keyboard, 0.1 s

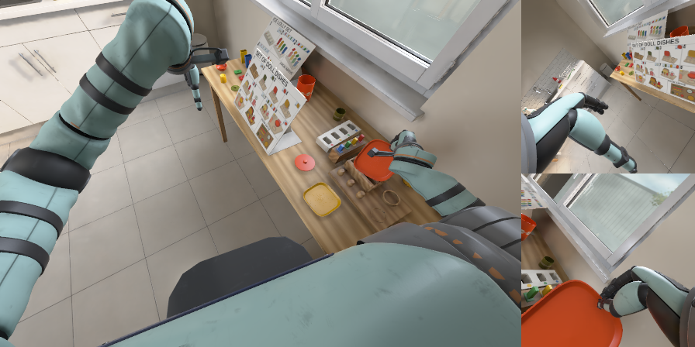R 442 478 394, 21 89 40, 54 -45 71, 0, tips 13 35 104, 18 42 104, 4 43 104. L -156 301 409, 0 100 0, 33 0 -94, 81, tips 13 10 103, 18 -89 104, 3 -89 105. Base. Camera 726, 1 86 51, 100 -2 0

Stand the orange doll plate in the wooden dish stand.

R> d1 f5 w3 i3 e3 l3
